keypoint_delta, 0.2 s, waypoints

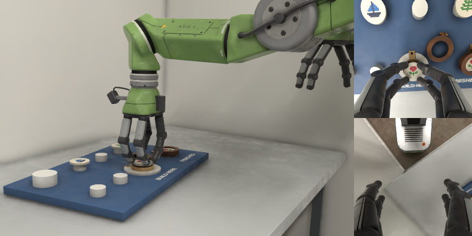R 362 62 909, 0 100 0, -92 0 -39, 126, tips 18 -74 147, 18 74 147, -18 74 147, -18 -74 147. L -67 223 802, 0 100 0, 48 0 88, 16, tips 19 15 147, 18 -17 146, -18 -15 147, -18 17 146. Base. Camera 272, 0 17 99, 100 -3 0

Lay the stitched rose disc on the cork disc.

R500500500 L500503500493500487508500513t500494498i500508498m500508498r500492497 B500500500
